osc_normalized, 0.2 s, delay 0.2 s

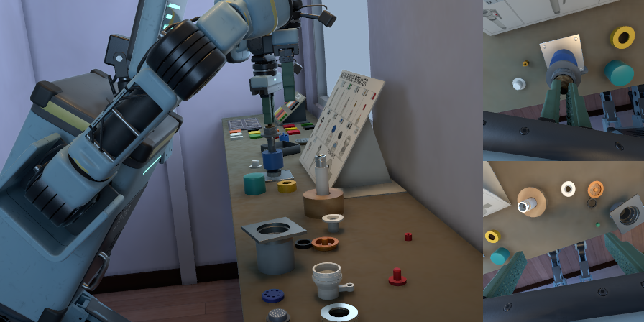R 495 -60 284, 0 0 -100, 0 -100 0, 110. L 430 363 167, -1 0 -100, -33 -95 0, 10. Base. Camera 506 -1189 412, -10 97 -22, 99 8 -10

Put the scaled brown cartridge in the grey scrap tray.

[0.000, 0.000, 0.000, 0.000, 0.000, 0.000, -1.00, 0.006, 0.079, 0.103, 0.000, 0.000, 0.000, 0.87, 0.000, 0.000, 0.000]
